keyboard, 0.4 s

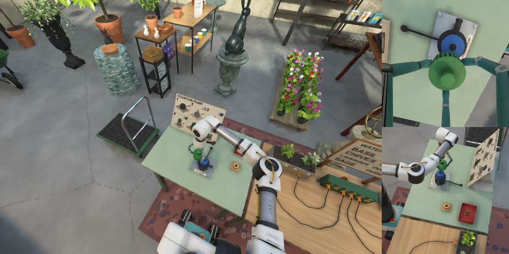R 56 953 475, 0 100 1, -64 1 -77, 64, tips 0 -35 198, 35 22 199, -34 21 199. Base. Camera 1106, 0 81 59, 100 0 0

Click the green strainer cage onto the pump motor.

> d29 f1 s15 x15
